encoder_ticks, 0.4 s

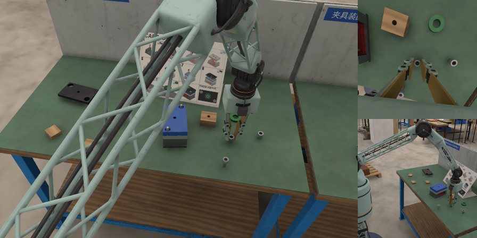R joints 26 58 86 0 36 -37, 831 -384 49, 1 0 -100, 19 -98 0, 25. Torso joints 253. Base. Camera 10 -265 943, 69 9 -71, 15 -99 2
2341,2704,3029,2053,2456,1628,25,253,0,0,2048

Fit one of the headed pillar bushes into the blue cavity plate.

2340,2701,3030,2053,2458,1628,20,253,0,0,2048
